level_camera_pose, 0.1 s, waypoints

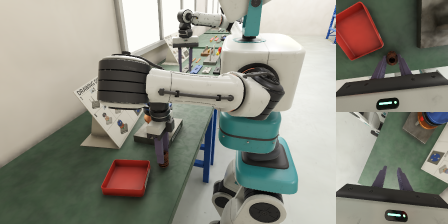R 79 321 1090, 0 100 0, -100 0 -2, 38. L -41 505 605, 0 100 0, 35 0 94, 38. Base. Camera 1394, -2 47 88, 100 5 0
R520580523500600500400500498038 L490626401500600500535500594038 B500500500

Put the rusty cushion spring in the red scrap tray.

L489617401500600500535500594028
